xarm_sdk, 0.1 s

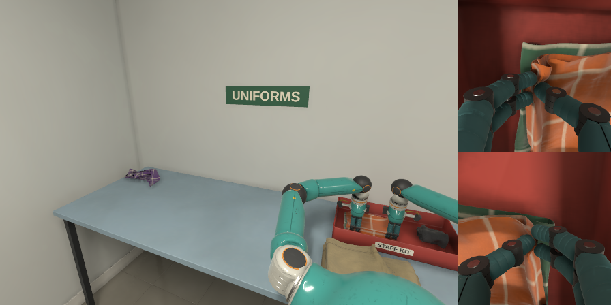R 650 -64 49, 14 0 -99, -99 1 -14, 0, tips 0 -9 145, 12 5 146, -12 6 146. L 651 72 44, 18 -1 -98, 98 -1 18, 0, tips 0 8 145, 12 -6 147, -12 -8 145. Base. Camera -457 116 735, 84 44 -32, 46 -89 -3
right.set_servo_cartesian([649.9, -63.9, 49.2, -172.2, 0.2, -90.6])
right.set_gripper_position(0)
right.move_thumb(0.0, -9.0, 144.9)
right.move_index(11.5, 4.5, 146.1)
right.move_middle(-11.5, 6.1, 146.2)
left.set_servo_cartesian([651.3, 72.2, 44.5, 169.7, 0.2, 89.5])
left.set_gripper_position(0)
left.move_thumb(0.0, 8.1, 144.9)
left.move_index(11.5, -6.0, 146.7)
left.move_middle(-11.5, -8.0, 145.2)
base.move(0.0, 0.0, 0.0)

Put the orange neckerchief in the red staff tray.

right.set_servo_cartesian([645.2, -63.8, 49.5, -175.5, 0.1, -90.5])
right.move_thumb(0.0, 3.1, 138.7)
right.move_index(11.5, -4.9, 141.8)
right.move_middle(-11.5, -3.2, 141.6)
left.set_servo_cartesian([649.4, 72.5, 45.2, 171.5, 0.1, 89.9])
left.move_thumb(0.0, -3.4, 139.8)
left.move_index(11.5, 4.1, 141.9)
left.move_middle(-11.5, -2.6, 142.8)
base.move(0.1, 0.2, 0.0)
